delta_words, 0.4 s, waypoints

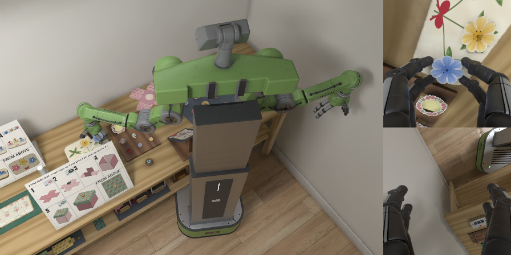R 718 1349 962, 1 100 0, -99 1 -12, 126, tips 18 -74 147, 18 74 147, -18 74 147, -18 -74 147. L -517 1549 928, 0 100 0, -85 -1 53, 45, tips 18 30 147, 18 -31 147, -18 -31 147, -18 30 147. Base. Camera 1602, 0 84 54, 100 0 0

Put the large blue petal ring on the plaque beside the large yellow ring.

R right 0 tipaway 0m500500500 L down 4 close 2t500499500i500500500m500500500r500500500 B500500500
